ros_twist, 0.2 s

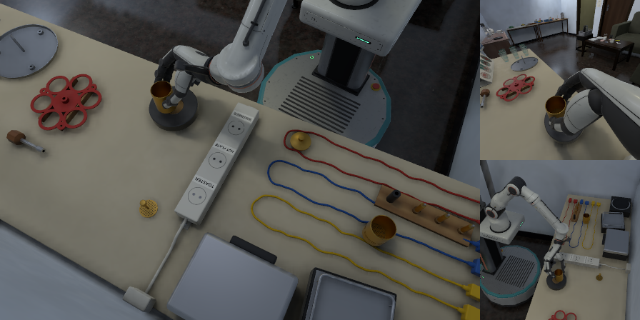R 653 -255 114, 49 -42 -76, -66 -75 0, 51, tips 21 30 177, 33 102 178, 9 101 178, -15 61 79, -31 60 72. Camera 986 249 859, -33 -27 -90, -56 83 -4

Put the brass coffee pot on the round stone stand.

twist: {linear: {x: -0.067, y: 0.000, z: -0.039}, angular: {x: -0.01, y: -0.04, z: -0.07}}
gripper: {position: 0.036}
thumb: {thumb_x: 0.000, thumb_y: 0.000, thumb_z: 0.000}
index: {index_x: 0.000, index_y: 0.000, index_z: 0.000}
middle: {middle_x: 0.000, middle_y: 0.000, middle_z: 0.000}
ring: {ring_x: 0.000, ring_y: 0.000, ring_z: 0.000}
little: {little_x: 0.000, little_y: 0.000, little_z: 0.000}
